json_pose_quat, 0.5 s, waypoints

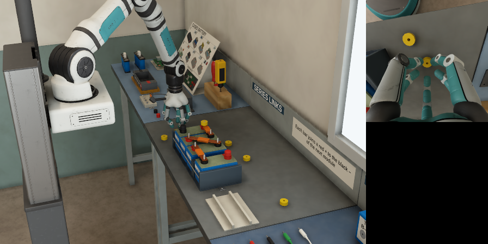R 486 302 904, 0 0 -100, 89 46 0, 36, tips 0 -26 146, 25 -8 146, 15 21 146, -15 21 146, -25 -8 146. Base. Camera -42 -1555 1858, 26 86 -44, 95 -30 -3
{"arm": {"position": [0.486, 0.302, 0.904], "rotation": [0.001, -0.518, -0.856, 0.000], "gripper": 0.036, "thumb": [0.000, -0.026, 0.146], "index": [0.025, -0.008, 0.146], "middle": [0.015, 0.021, 0.146], "ring": [-0.015, 0.021, 0.146], "little": [-0.025, -0.008, 0.146]}, "base": [0.000, 0.000, 0.000]}

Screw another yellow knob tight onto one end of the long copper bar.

{"arm": {"position": [0.486, 0.302, 0.898], "rotation": [0.001, -0.487, -0.873, 0.000], "index": [0.025, -0.009, 0.146]}}
